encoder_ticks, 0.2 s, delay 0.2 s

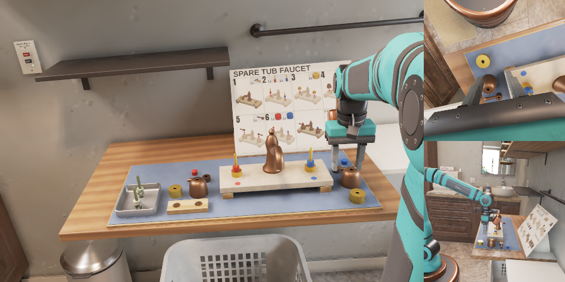R joints 17 -13 123 0 70 -6, 485 -126 864, 0 0 -100, 19 98 0, 50. Camera -289 292 1364, 90 -9 -44, -14 -99 -9
2238,1898,3444,2052,2848,1981,50

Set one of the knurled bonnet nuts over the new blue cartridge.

2282,1885,3500,2048,2803,1904,50
